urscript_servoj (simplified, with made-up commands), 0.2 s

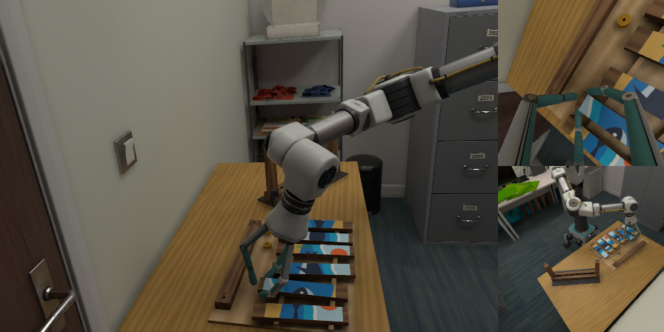R joints 65 30 -70 78 -134 76 57, 696 -126 33, 38 -7 -92, -91 18 -38, 30, tips 0 -15 196, 24 7 198, -24 7 198. Torso joints 317. Base. Camera 679 574 595, 3 -92 -38, -100 0 -8
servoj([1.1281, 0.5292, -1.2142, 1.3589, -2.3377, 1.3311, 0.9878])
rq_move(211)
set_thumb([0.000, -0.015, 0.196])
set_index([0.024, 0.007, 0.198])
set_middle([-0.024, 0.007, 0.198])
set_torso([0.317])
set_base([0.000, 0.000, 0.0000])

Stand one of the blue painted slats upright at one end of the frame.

servoj([1.1575, 0.5428, -1.2033, 1.4039, -2.3108, 1.3892, 0.9942])
rq_move(232)
set_index([0.007, 0.004, 0.194])
set_middle([-0.007, 0.004, 0.194])
